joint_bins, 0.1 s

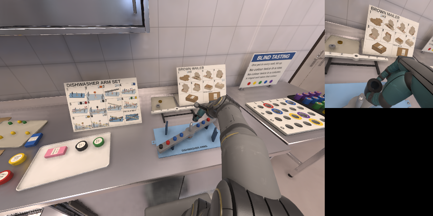R joints 36 -16 5 119 29 39 -2, 435 -121 161, 25 34 -91, 81 -58 1, 14, tips 13 21 104, 12 56 105, 6 38 52. Torso joints 462. Base. Camera 24 141 564, 78 -16 -61, -20 -98 0

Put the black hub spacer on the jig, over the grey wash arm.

128 128 128 128 128 128 128 0 128 128 128 128 128 128 128 128 128 128 128 128 128
